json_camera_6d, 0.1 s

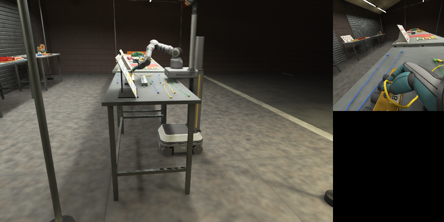R -363 -392 2164, -78 62 3, -17 -27 95, 0, tips 13 35 105, 14 44 106, 5 36 61. Base. Camera 1203, 2 -95 -31
{"arm": {"position": [-0.363, -0.392, 2.164], "rotation": [-0.600, -0.736, -0.314, -0.169, -0.266, 0.949], "gripper": 0.000, "thumb": [0.013, 0.035, 0.105], "index": [0.014, 0.044, 0.106], "middle": [0.005, 0.036, 0.061]}, "base": [0.000, 0.000, 0.000]}

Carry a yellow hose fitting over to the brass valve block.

{"arm": {"position": [-0.392, -0.430, 2.205], "rotation": [-0.669, -0.646, -0.368, -0.223, -0.298, 0.928], "gripper": 0.000, "thumb": [0.016, 0.061, 0.091], "index": [0.019, 0.017, 0.091], "middle": [0.005, 0.036, 0.058]}, "base": [0.000, 0.000, 0.000]}
